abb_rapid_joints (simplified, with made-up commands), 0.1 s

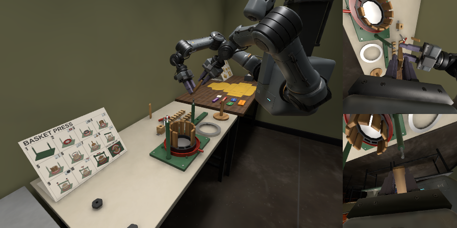R joints 124 22 -119 82 -70 70 13, 467 -82 342, -46 39 -80, -64 -77 0, 29. L joints 135 25 -95 123 -60 8 69, 418 -39 412, 47 -39 -79, 61 -51 61, 18. Torso joints 348. Base. Camera 516 904 664, 7 -90 -44, -100 -7 -2
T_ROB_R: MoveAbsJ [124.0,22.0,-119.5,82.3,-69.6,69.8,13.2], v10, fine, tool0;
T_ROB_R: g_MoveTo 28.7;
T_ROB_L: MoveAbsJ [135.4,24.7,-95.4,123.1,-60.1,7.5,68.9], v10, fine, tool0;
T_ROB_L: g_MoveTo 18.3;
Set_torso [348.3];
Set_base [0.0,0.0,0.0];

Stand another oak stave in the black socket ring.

T_ROB_R: g_MoveTo 0.0;
T_ROB_L: g_MoveTo 0.0;
Set_base [0.1,0.1,0.0];
